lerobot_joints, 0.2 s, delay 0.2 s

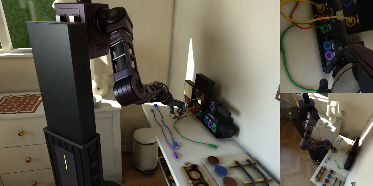R joints -46 30 11 121 -19 -58 38, 219 -411 108, -13 -47 -88, 94 -35 4, 5, tips 14 27 91, 15 52 91, 5 37 62, -8 34 55, -18 33 50. Torso joints 895. Base. Camera -600 -649 592, 80 46 -39, 50 -87 1
{"j1.pos": -45.6, "j2.pos": 29.7, "j3.pos": 11.0, "j4.pos": 121.3, "j5.pos": -18.8, "j6.pos": -58.2, "j7.pos": 37.6, "grip.pos": 6, "thumb_x.pos": 14.3, "thumb_y.pos": 26.7, "thumb_z.pos": 90.5, "index_x.pos": 15.4, "index_y.pos": 52.0, "index_z.pos": 91.3, "middle_x.pos": 5.0, "middle_y.pos": 36.6, "middle_z.pos": 62.4, "ring_x.pos": -8.0, "ring_y.pos": 33.7, "ring_z.pos": 55.4, "little_x.pos": -18.2, "little_y.pos": 32.9, "little_z.pos": 50.2, "t1.pos": 894.9, "forward.pos": 0.0, "left.pos": 0.0, "turn_left.pos": 0.0}

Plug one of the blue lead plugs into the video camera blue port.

{"j1.pos": -41.6, "j2.pos": 17.0, "j3.pos": 12.6, "j4.pos": 114.9, "j5.pos": -29.3, "j6.pos": -64.6, "j7.pos": 44.8, "grip.pos": 7, "thumb_x.pos": 14.3, "thumb_y.pos": 26.8, "thumb_z.pos": 90.5, "index_x.pos": 15.3, "index_y.pos": 51.9, "index_z.pos": 91.3, "middle_x.pos": 5.5, "middle_y.pos": 36.4, "middle_z.pos": 61.9, "ring_x.pos": -8.0, "ring_y.pos": 33.8, "ring_z.pos": 55.5, "little_x.pos": -18.1, "little_y.pos": 32.9, "little_z.pos": 50.3, "t1.pos": 894.9, "forward.pos": 0.0, "left.pos": 0.0, "turn_left.pos": 0.0}
